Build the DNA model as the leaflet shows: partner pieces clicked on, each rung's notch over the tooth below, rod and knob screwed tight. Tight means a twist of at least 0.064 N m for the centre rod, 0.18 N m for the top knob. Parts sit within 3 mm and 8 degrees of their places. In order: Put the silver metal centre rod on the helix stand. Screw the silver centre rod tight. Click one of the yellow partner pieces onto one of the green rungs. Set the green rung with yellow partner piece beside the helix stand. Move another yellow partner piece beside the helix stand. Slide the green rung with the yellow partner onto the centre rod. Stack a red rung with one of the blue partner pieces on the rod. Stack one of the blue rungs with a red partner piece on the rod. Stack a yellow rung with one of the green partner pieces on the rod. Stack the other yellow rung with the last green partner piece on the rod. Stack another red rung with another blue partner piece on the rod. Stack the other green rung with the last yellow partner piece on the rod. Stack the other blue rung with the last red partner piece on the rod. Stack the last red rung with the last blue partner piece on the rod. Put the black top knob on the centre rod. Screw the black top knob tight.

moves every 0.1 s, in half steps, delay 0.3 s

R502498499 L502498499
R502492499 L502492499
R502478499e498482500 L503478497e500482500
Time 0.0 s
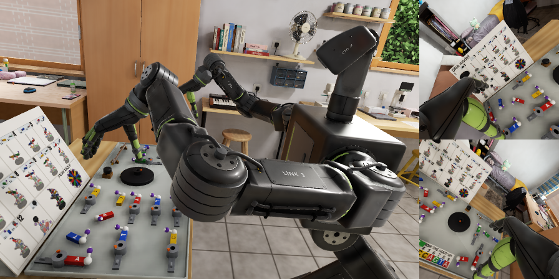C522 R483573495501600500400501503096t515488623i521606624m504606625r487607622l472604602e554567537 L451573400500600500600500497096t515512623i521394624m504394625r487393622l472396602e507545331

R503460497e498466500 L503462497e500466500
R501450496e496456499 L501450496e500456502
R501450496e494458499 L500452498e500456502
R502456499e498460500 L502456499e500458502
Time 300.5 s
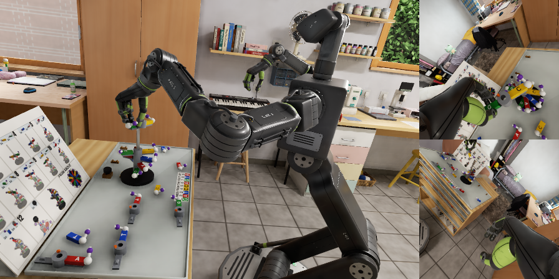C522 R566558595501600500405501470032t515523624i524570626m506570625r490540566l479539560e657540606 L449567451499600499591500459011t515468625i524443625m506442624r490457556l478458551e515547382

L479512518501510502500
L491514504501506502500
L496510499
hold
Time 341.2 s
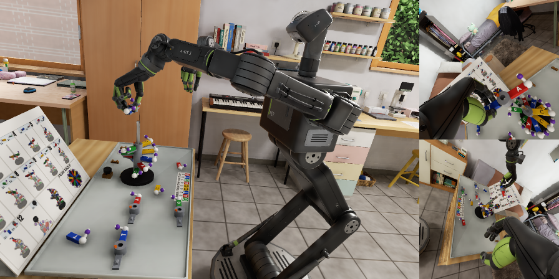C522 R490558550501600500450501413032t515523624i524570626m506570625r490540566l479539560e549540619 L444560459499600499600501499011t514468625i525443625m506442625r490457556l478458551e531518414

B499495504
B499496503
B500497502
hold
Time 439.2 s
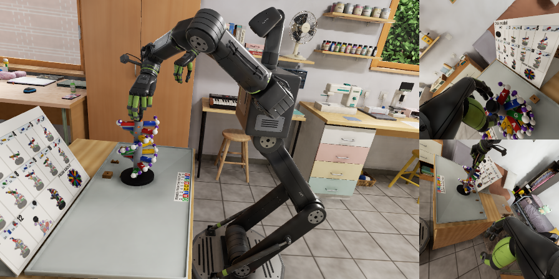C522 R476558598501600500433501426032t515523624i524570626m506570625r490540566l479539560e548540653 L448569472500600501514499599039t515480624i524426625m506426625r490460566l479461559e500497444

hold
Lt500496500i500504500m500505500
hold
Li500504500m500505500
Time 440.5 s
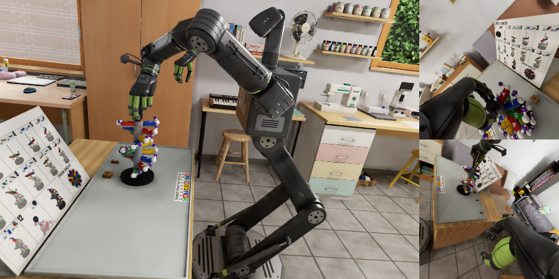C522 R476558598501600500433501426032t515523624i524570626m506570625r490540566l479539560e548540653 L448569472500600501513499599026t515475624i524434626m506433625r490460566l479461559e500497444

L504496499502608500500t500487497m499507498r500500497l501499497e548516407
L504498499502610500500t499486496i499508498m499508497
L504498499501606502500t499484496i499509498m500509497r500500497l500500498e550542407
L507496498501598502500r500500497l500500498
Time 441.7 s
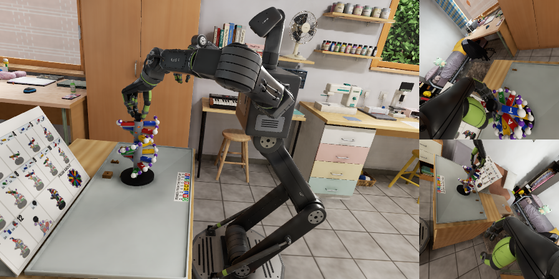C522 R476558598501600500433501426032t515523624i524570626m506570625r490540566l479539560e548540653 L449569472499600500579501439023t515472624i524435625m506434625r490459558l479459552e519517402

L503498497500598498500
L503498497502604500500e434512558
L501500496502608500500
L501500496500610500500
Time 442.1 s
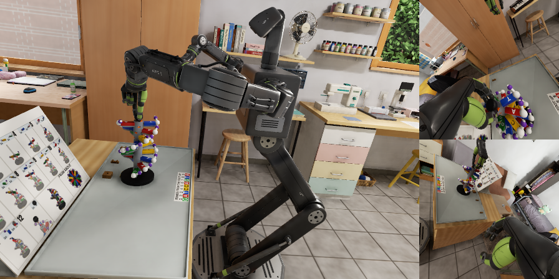C522 R476558598501600500433501426032t515523624i524570626m506570625r490540566l479539560e548540653 L449569472500600500535500406023t515472624i524435625m506434625r490459557l478459551e512527404

L503498497498602500500e437502587
L503498497498584500500
L503500497500568500500
L503500497500560500500e478476556
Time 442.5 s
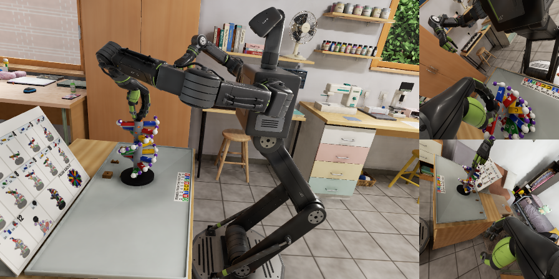C522 R476558598501600500433501426032t515523624i524570626m506570625r490540566l479539560e548540653 L448569472499600501448501414023t515472624i524435625m505434625r490458556l478459551e497531419

L503498497498542500500e492464541
hold
hold
L503500495500500500500
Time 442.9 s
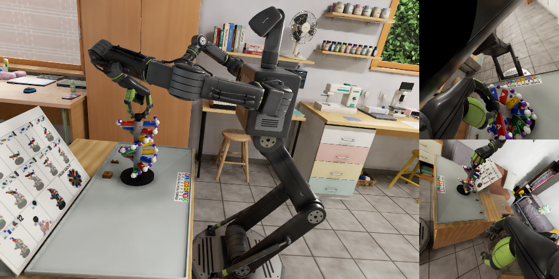C522 R476558598501600500433501426032t515523624i524570626m506570625r490540566l479539560e548540653 L448569472500600502411501455023t514472624i524435625m505435625r490458556l478459551e490528432

hold
Lt501486496i499507498r500499499
L503498497500496500500t501494499i500503500m500504499
L503498497500492502500t500501500i500499500m500499500r500501500
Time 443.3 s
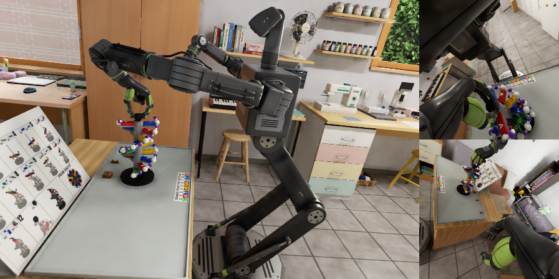C522 R476558598501600500433501426032t515523624i524570626m506570625r490540566l479539560e548540653 L448569472500600501408501462023t514473624i524435625m505435625r490458556l478459551e490526435

L503498495500462502500t500502500i500497500m500497500r500501500
L503498495500420500500t500504500i500495500m500496500e532496436
L503498497500396500500t501506500i500493500m500493500r500500503l500501502
L504498499502390500500t501505500m501494500r500501503l500502505e561492410
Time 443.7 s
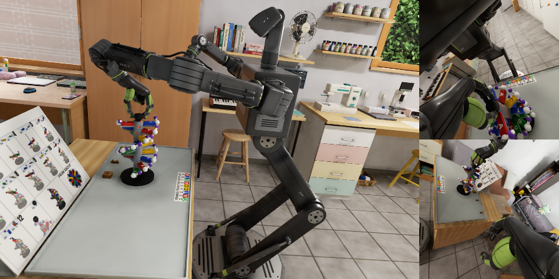C522 R476558598501600500433501426032t515523624i524570626m506570625r490540566l479539560e548540653 L448569472500600501408500460025t514474624i524435626m505434625r490458556l478459551e490526434

L504498501502388500500r500501507l500501504
L504496501502388500500m501499500e575486422
L504494501502392500500m500501500r500500503l500500502
L504496501502398500500r500500502e564468456
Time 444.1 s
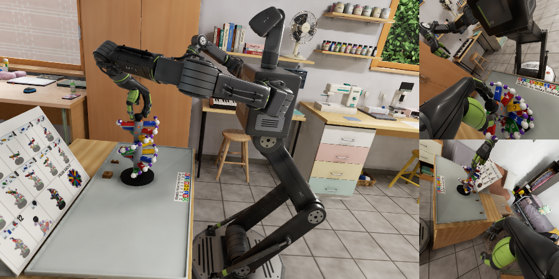C522 R476558598501600500433501426032t515523624i524570626m506570625r490540566l479539560e548540653 L448569471500600499446499416035t514478624i524429625m505428625r490459558l478459552e500525418

L503496503501408502500r500500502l500500502
L503496503501416502500e543446492
L503496503501422502500r500500502l500500502
L501496502502426500500l501501502e522434520
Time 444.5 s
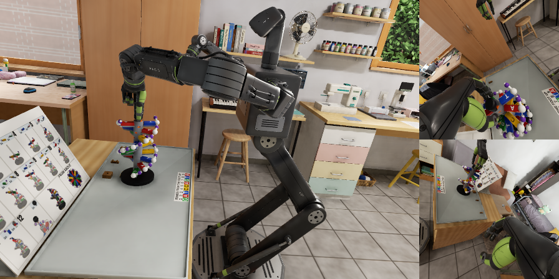C522 R476558598501600500433501426032t515523624i524570626m506570625r490540566l479539560e548540653 L449569471501600499534499406039t515480624i524427625m506426625r490459563l478460557e514520404

L501498502502428500500
L502498500500428500500e499456529
L502500500500422500500e482488522
L500500500500414500500e465504526
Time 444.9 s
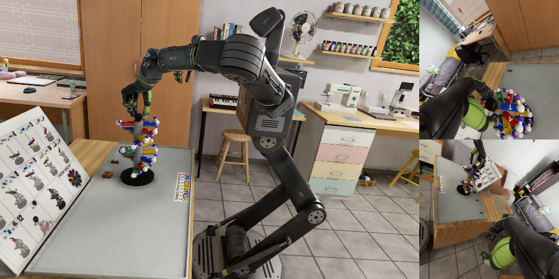C522 R476558598501600500433501426032t515523624i524570626m506570625r490540566l479539560e548540653 L449569472500600501581500442039t515480624i524427625m506427625r490460566l478461559e521507405

L500498500500408500500
L500498500500400500500
L500496502500394500500
L500498500498392500500
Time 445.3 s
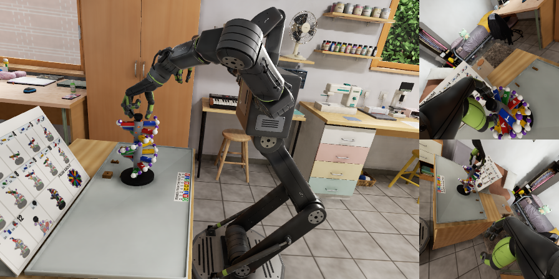C522 R476558598501600500433501426032t515523624i524570626m506570625r490540566l479539560e548540653 L449569472500600501600500497039t515480624i524427625m506427625r490460566l479461560e518502411

L500500498499390498500e449484599
L502500499500390498500
L502500499500400498500
L502500499499440498500
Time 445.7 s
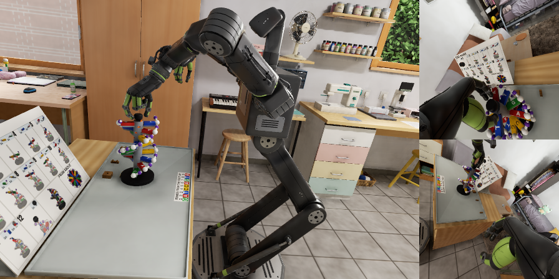C522 R476558598501600500433501426032t515523624i524570626m506570625r490540566l479539560e548540653 L448569473500600501580499560039t515480624i524427625m506427625r490460566l479461560e508496429

hold
hold
hold
Lt500496500i500505500m500505500
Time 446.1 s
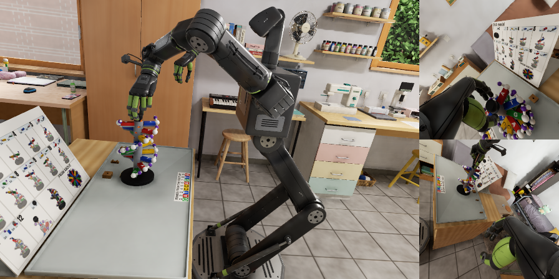C522 R475558598501600500433501426032t515523624i524570626m506570625r490540566l479539560e548540653 L448569472500600501514499599039t515480624i524427625m506427625r490460566l479461560e500497443

hold
L502498499t500496500i500505500m500505500
Lt500496500i500505500m500505500
Li500505500m500505500
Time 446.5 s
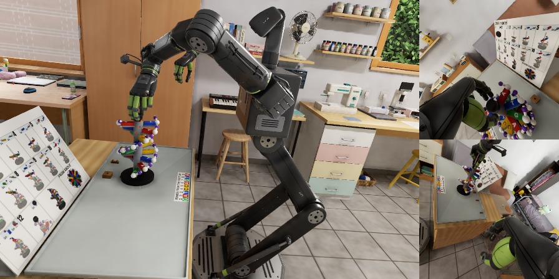C522 R476558598501600500433501426032t515523624i524570626m506570625r490540566l479539560e548540653 L448569472501600500513500599038t515480624i524427625m506427625r490460566l479461560e499497444

Lt500496500i500505500m500505500
Lt500499500i499501500m500501500
Lt501492498i499504499m500503498r500500498l500500499
Lt501485496i499507498m500507497r500500497l500500497
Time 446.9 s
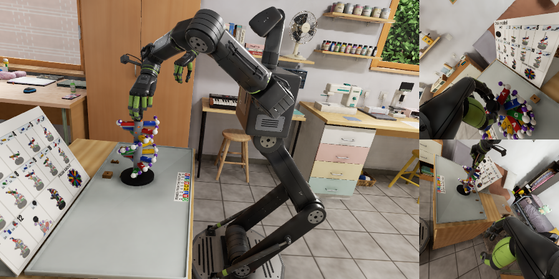C522 R476558598501600500433501426032t515523624i524570626m506570625r490540566l479539560e548540653 L448569472501600500514500599026t515475624i524434626m506434626r490460566l479461560e499497443

Lt502482495i499509497m500509496l501500497
L502498499502510500500r500500497
L502498499502550500500t501482495i498510497m499510496r500500497l501499497e522488470
L502498499501590502500
L504496499500608502500r499500497l500500498
